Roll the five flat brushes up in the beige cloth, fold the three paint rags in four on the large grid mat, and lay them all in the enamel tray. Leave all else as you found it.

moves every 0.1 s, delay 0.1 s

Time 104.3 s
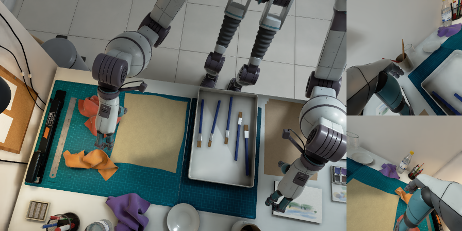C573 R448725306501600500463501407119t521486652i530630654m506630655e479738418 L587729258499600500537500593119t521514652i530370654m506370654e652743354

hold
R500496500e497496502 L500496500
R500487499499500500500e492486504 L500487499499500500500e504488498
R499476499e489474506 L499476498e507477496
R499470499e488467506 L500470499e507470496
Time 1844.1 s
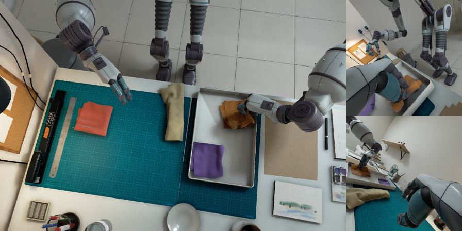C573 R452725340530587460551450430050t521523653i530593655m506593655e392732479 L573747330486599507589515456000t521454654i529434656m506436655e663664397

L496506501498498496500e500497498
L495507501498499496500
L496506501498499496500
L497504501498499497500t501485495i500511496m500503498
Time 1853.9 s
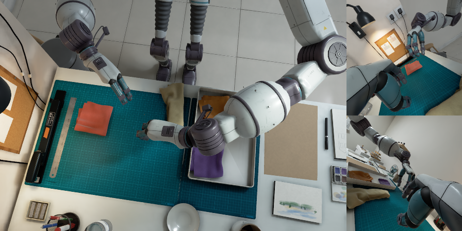C573 R452725340530587460551450430050t521523653i530593655m506593655e392732479 L482726301476597504596524484040t521472653i530412655m505412655e615677350

L500501500
hold
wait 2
B495500500
B483500500
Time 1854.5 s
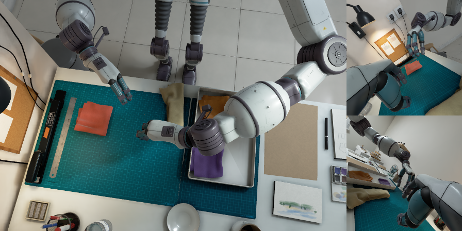C573 R452725340530587460551450430050t521523653i530593655m506593655e392732479 L482727301476597504596524484040t521472653i530412655m505412655e615678350

B468500500
B457500501
B455500501
B465500501
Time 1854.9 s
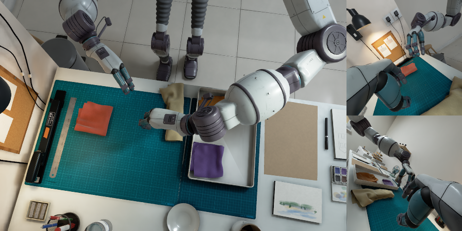C573 R454725353530587460551450430050t521523653i530593655m506593655e394732490 L484727314476597504596524484040t521472653i530412655m505412655e616678361

B483500500
hold
hold
hold
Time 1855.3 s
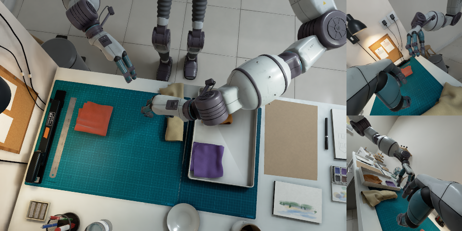C573 R455725361530587460551450430050t521523653i530593655m506593655e395732500 L485726322476597503596524484040t521472653i530412655m505412655e618677371

hold
L501497504
hold
hold
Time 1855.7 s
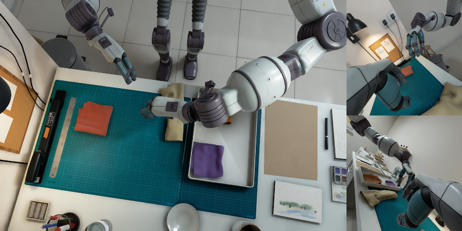C573 R455725360530587460551450430050t521523653i530593655m506593655e395732499 L485726321476597504596524484040t521472653i530412655m505412655e618678370

hold
hold
hold
L485500501500500499500
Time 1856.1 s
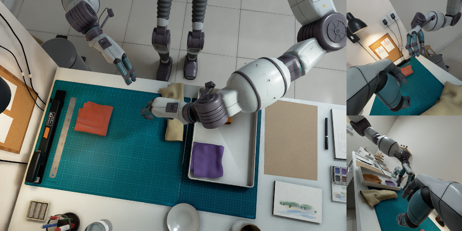C573 R455725359530587460551450430050t521523653i530593655m506593655e395732499 L485727320476597504596524484040t521472653i530412655m505412655e618678370

L470502500500500498500
L461503499499499497500
L462503499499499496500e469496483
L462502500499499497500e468495484
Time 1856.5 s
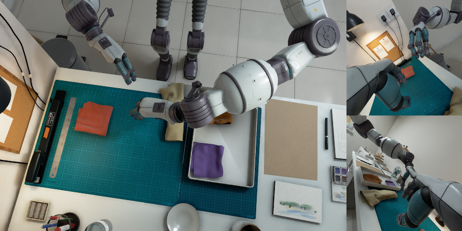C573 R455725359530587460551450430050t521523653i530593655m506593655e395732499 L474728320479598504597521485040t521472653i530412655m505412655e610678366

L463501500499500497500e467496485
L463502500499500497500e467498487
L463503500499499497500e467498488
L466505501499499498500e470499491
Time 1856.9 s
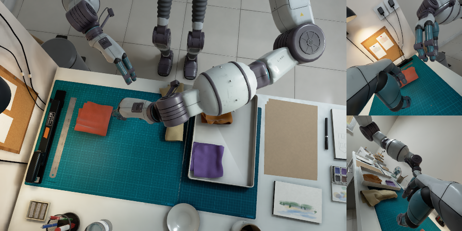C573 R455725360530587460551450430050t521523653i530593655m506593655e395732499 L461729320483599503597517485040t521472653i530412655m505412655e596677360

L470508503499500498500
L473510503499500498500
L473509502499500498500
L473510502499500498500
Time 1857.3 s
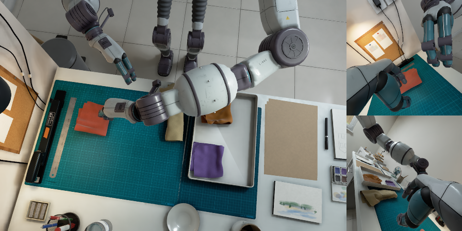C573 R455725360530587460551450430050t521523653i530593655m506593655e395732499 L446732321487599502598513485040t521472653i530412655m505412655e584677357

L472510503499500498500
L472511503499500498500e473499496
L475510503499500498500
L484506502
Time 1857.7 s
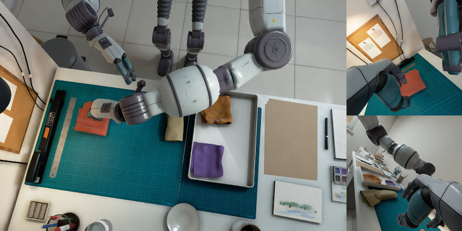C573 R455725360530587460551450430050t521523653i530593655m506593655e395732499 L435737322490600502598510485040t521472653i530412655m505412655e572678355

hold
hold
hold
hold
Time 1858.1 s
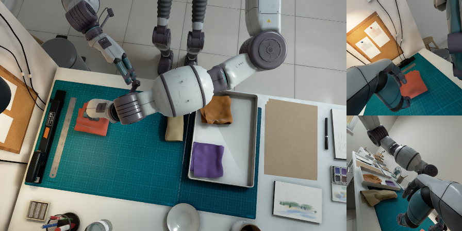C573 R455725359530587460551450430050t521523653i530593655m506593655e395732499 L432738322491600501598509485040t521472653i530412655m505412655e567678355

hold
L499499500
hold
hold
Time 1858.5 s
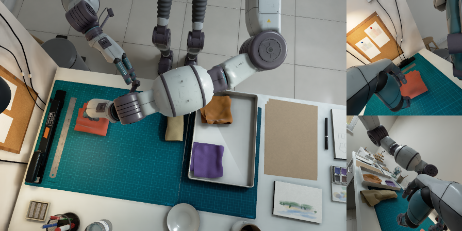C573 R455725359530587460551450430050t521523653i530593655m506593655e395732499 L432737322491600501598509485040t521472653i530412655m505412655e568678355

hold
L497506500500500499500
L495512500t500501500i500499500
L493516500500501498500
L494515499499501498500m500499500
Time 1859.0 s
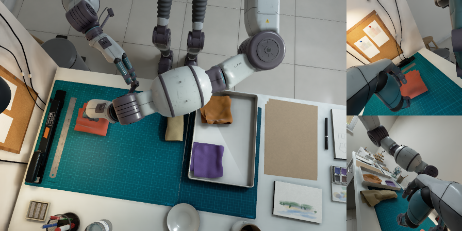C573 R455725360530587460551450430050t521523653i530593655m506593655e395732499 L431740323492600501598508485040t521472653i530412655m505412655e566678355

L493514499499501498500
L494514500
L496512500
L499510500
